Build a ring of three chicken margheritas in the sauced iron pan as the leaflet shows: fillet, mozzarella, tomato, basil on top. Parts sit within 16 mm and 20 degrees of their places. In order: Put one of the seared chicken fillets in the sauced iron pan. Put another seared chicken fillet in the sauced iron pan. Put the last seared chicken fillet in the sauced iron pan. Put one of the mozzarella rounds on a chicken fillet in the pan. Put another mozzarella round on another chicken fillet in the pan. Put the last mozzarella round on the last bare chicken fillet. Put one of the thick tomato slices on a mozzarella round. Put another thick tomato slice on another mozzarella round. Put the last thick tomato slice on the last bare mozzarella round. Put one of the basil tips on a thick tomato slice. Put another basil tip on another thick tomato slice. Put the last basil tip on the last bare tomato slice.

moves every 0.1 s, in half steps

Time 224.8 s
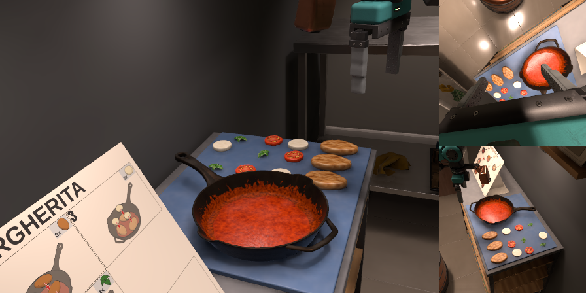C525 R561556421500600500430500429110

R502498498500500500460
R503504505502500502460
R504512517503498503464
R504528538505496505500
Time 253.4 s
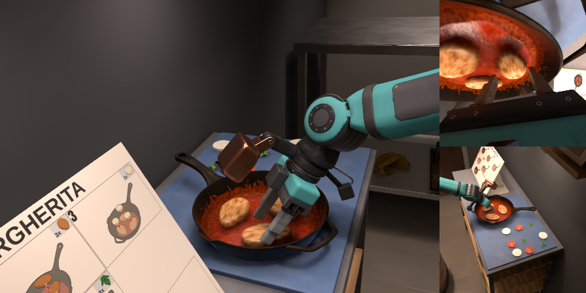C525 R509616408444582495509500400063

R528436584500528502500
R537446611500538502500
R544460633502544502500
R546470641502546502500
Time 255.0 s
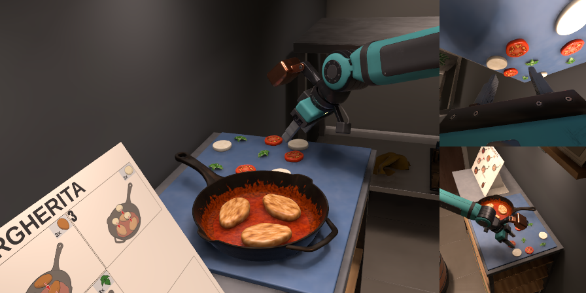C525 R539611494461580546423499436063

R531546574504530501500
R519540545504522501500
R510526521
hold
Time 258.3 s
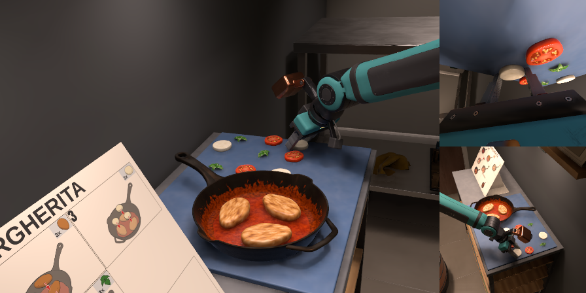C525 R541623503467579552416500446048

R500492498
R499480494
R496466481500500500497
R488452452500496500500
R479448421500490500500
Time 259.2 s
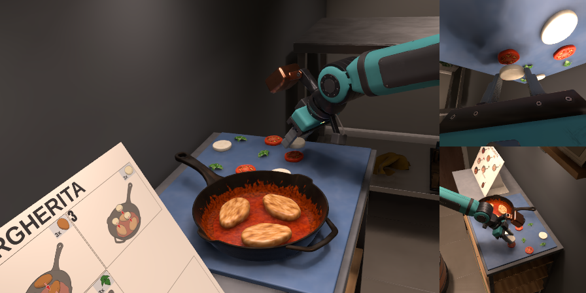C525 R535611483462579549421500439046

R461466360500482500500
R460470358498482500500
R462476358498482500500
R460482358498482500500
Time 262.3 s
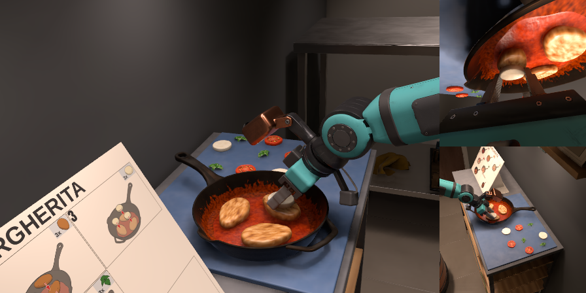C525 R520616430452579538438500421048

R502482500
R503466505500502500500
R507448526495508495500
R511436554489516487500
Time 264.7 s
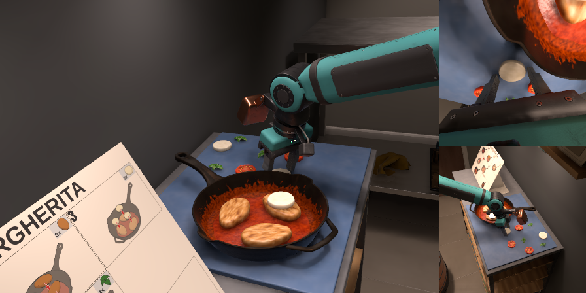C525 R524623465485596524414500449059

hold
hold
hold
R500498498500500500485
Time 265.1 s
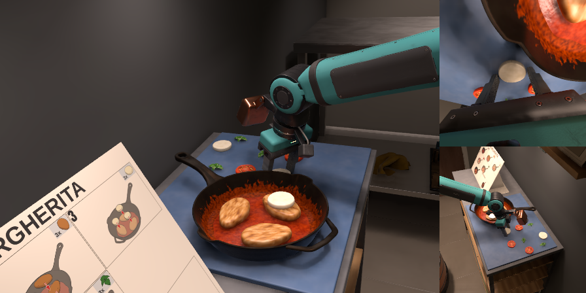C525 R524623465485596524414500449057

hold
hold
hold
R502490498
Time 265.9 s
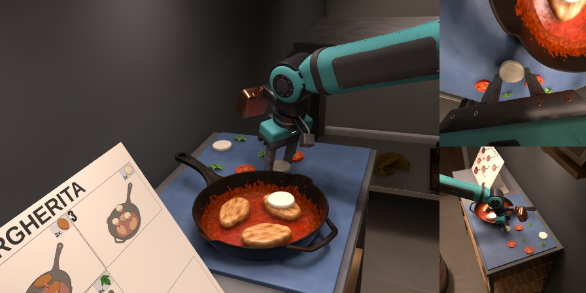C525 R524616465485596524416500446046

R485412431500474500500
R476432396500470500500
R469462370500468500500
R466486357500468500500
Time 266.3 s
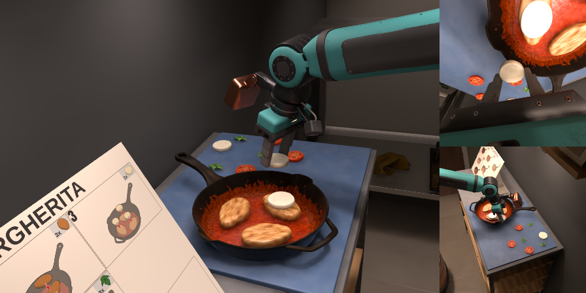C525 R520605449481596521426501433046

R465502353500468502500
R465510353498470502500
R465516353498470502500
R468522360498470500500
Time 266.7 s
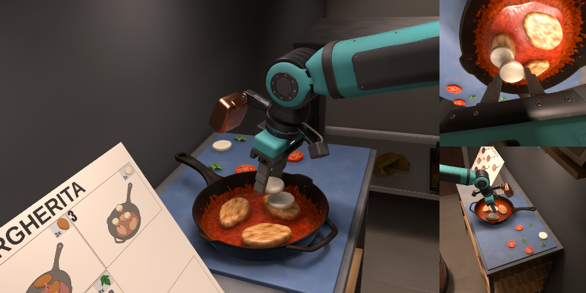C525 R514607426478596518438500421046

R471526371500472500500
R478526395500476500500
R484524425498482502500
R490520453498488502500
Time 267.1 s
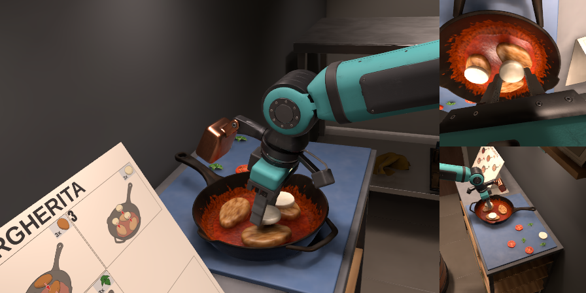C525 R510611410476596515449501414046

hold
hold
hold
hold
R502510500
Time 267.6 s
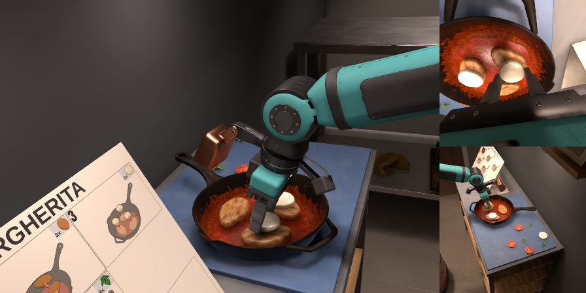C525 R509613408475596514450500413046

R502520500
R502524500
R502516498
R502508498
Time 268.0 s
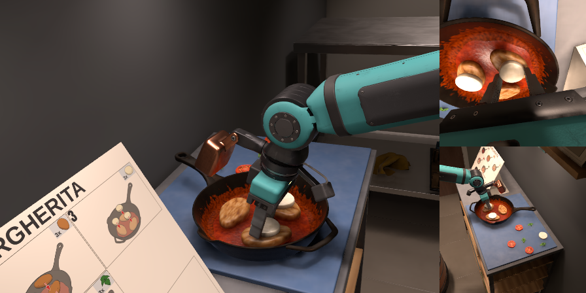C525 R509616408475596514450500413046

hold
hold
hold
hold
R502496500500500500517
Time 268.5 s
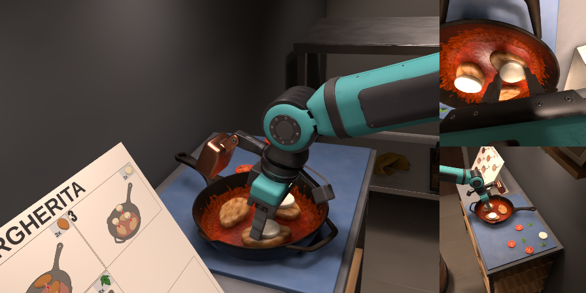C525 R509617408475596514450500413046

R502492500
R502482502
R500470508
R494458536502504502500
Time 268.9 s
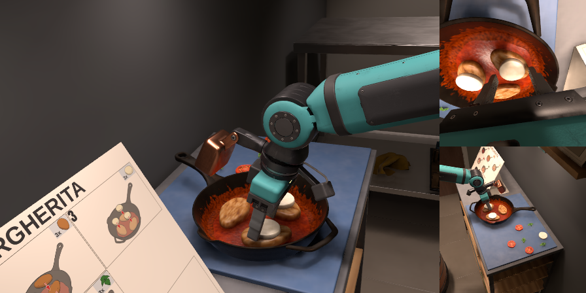C525 R509615408475596514450500413063

R487454567505506507500
R481460604506510510500
R478466628508512512500
R477476642508514512500
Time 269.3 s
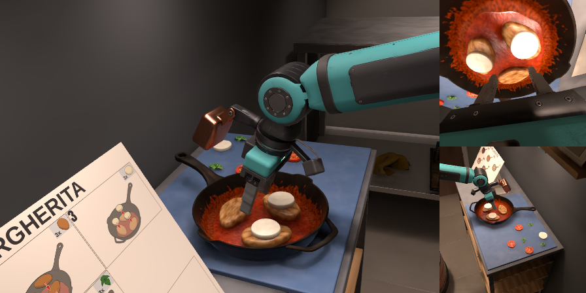C525 R507609422472595517447500415063

R476480646510514512500
R475486648511514513500
R475490648511514513500
R475494650511514513500
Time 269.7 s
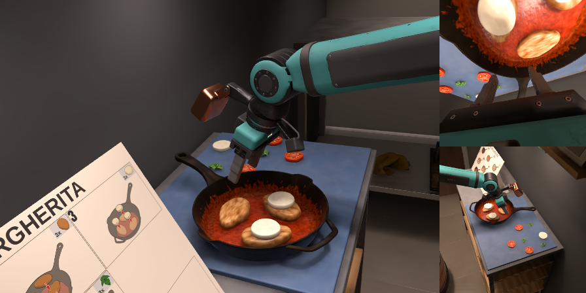C525 R502606445468592524440500420063

R475498650511514513500
R475500648511512513500
R475504648511512513500
R475508648511514513500
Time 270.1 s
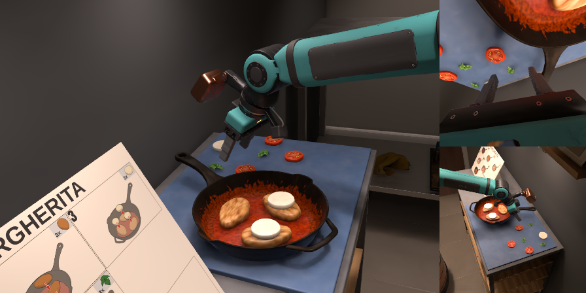C525 R498607469464588531435500424063

R473512648511514513500
R475518648513514513500
R474526644514514511500
R479534631512512511500
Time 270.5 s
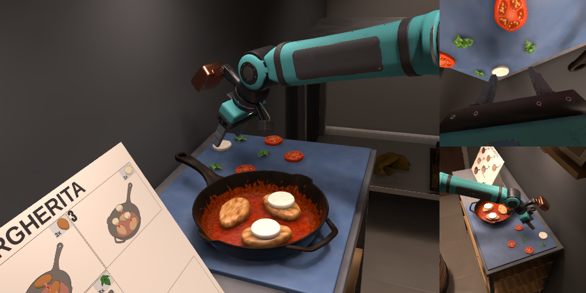C525 R494609493461583539429500429063

R480542608510512508500
R487542577508508508500
R492538545507506506500
R496524520
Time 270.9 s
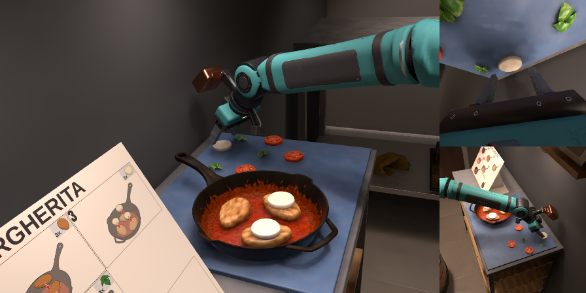C525 R492616508459580545426500433063

R499512506
hold
hold
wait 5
R498508502
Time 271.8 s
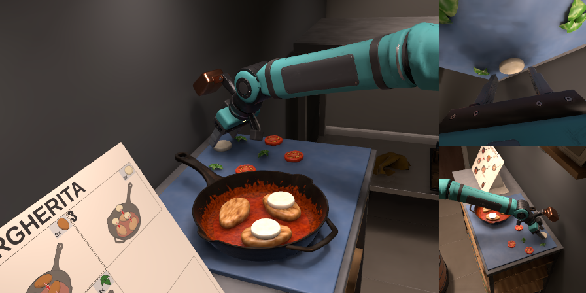C525 R492618509459579546425500434063

R495518503
R493524505
R493520505
hold
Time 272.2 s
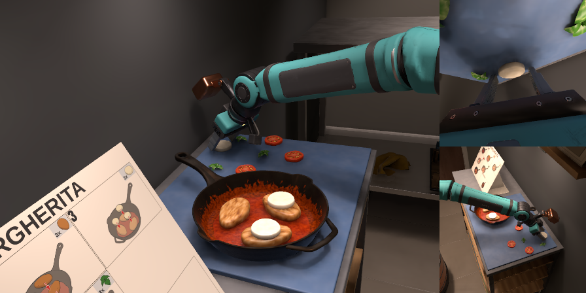C525 R490621509459579546425500434063

hold
hold
hold
R502498498500500500481
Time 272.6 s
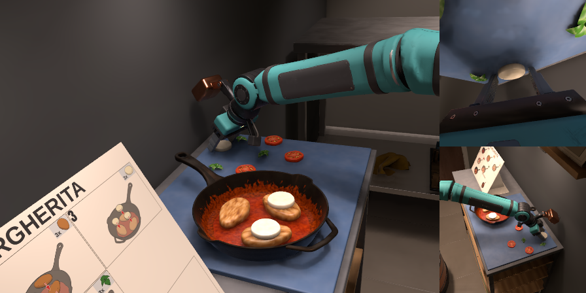C525 R490622510459579546425500434061

hold
hold
hold
R501490496
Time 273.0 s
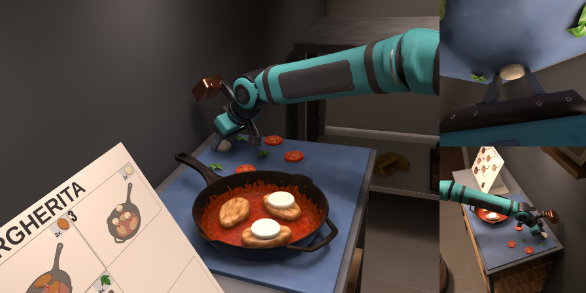C525 R490622510459579546425500434047

R500480490
R502466472502500500496
R504456444502496500500
R507450413502492500500
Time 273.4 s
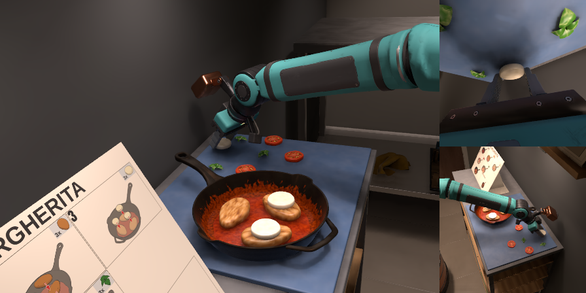C525 R490618505459579546426500433047

R508448389500490500500
R509452375498488500500
R509454367498488500500
R510458363498486500500
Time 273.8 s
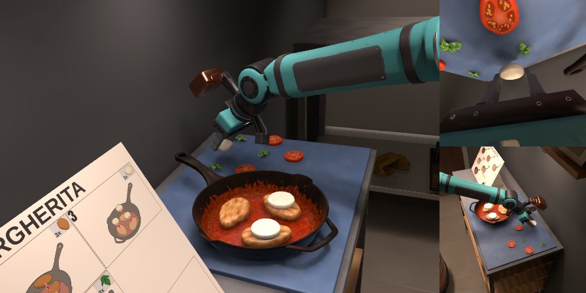C525 R492610485456579543430500428046

R510460361500488500500
R510464361500488500500
R510468361500488500500
R510474361498486500500
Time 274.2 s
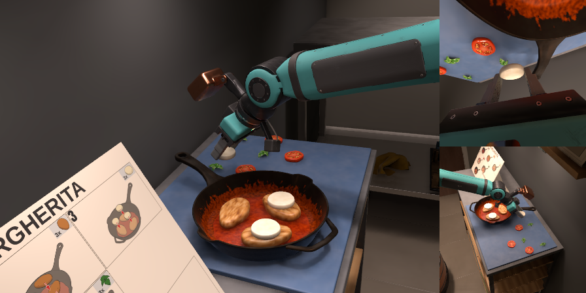C525 R493605463453578541435501424046

R511478359498486500500
R513488359498486500500
R513496357498486500500
R513514368498488500500
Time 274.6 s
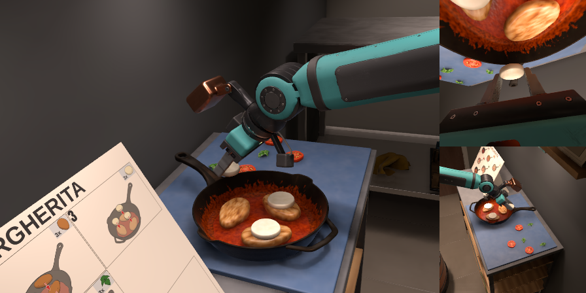C525 R494603444451579537440501420046

R509530385500488500500
R507542415
R503546448500492502500
R504534474
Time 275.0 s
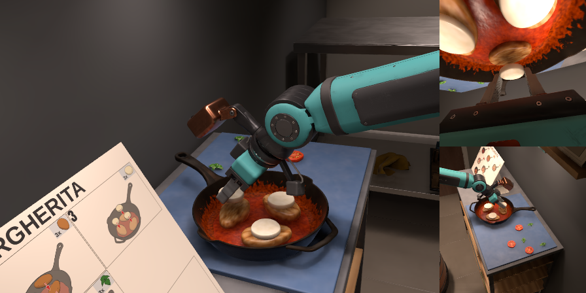C525 R495610428448578534445501416046

R502520490
hold
R502500498
hold
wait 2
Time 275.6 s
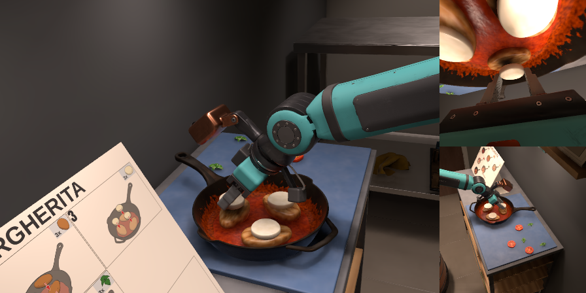C525 R495612427448578534446500416046

hold
R504496501
hold
hold
R502498500
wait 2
R502508500
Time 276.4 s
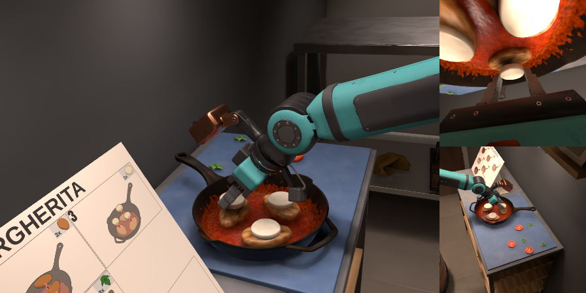C525 R496612427448578534446500416046

R502518500
R502524500
R502518500
R502510498
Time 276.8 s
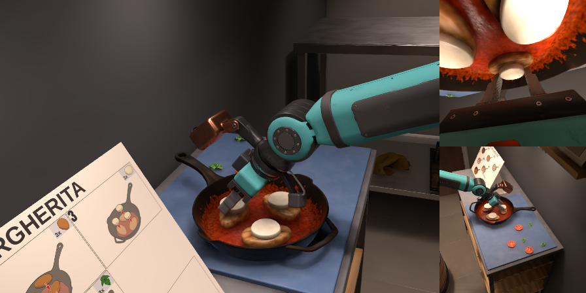C525 R495615427448578534446500416046

R502502498
hold
hold
R502496498500500500512
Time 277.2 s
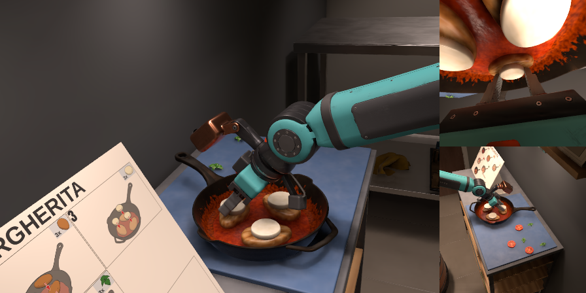C525 R496616427448578534446500416050

R502494500
R502482500
R505468507
R514454530500504500500
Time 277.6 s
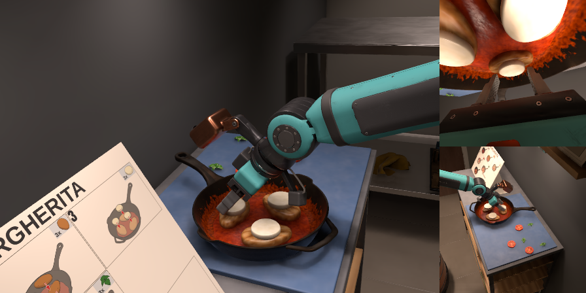C525 R496613428448579534446500416058

R523448561500508500500
R536454594500514500500
R543466618500516500500
R550478634500518500500
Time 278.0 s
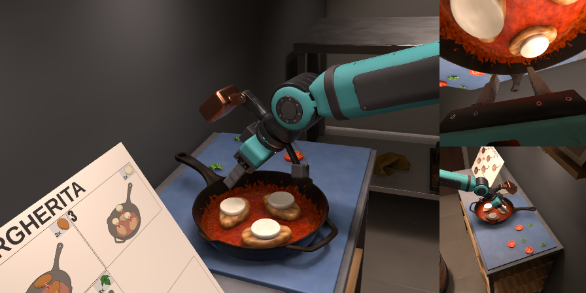C525 R501607442450579537440500420058

R553488639500518500500
R553496641500520500500
R553502641500520500500
R553506641502520498500
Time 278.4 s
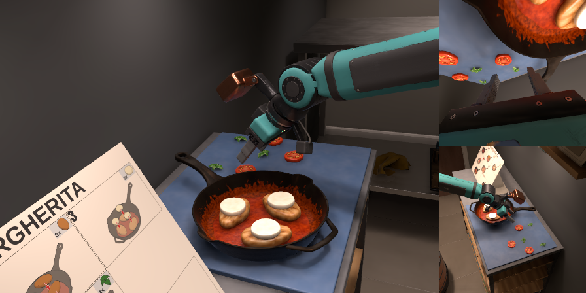C525 R508606462454579541433499426058

R553510641502520498500
R553514639502518498500
R553518639502518500500
R553524639502518500500
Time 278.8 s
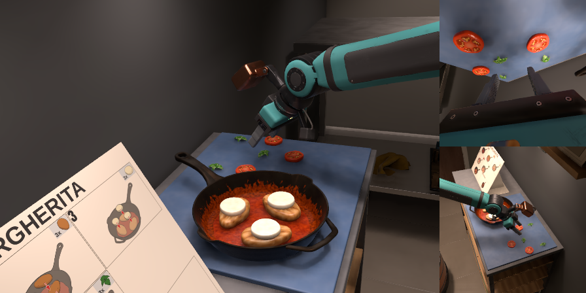C525 R518609487459579546425500434058

R552528634502520500500
R546532623502518500500
R540536605500516500500
R530536578500512500500
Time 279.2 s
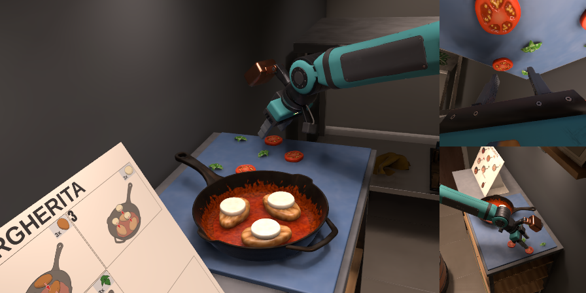C525 R525614507463579549419499441058

R520532549500510498500
R511520525
hold
R502502500502500500500
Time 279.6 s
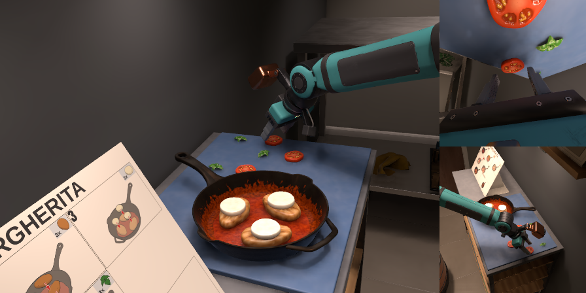C525 R527618512466579550417500444058

hold
hold
hold
R498508502
R495518505
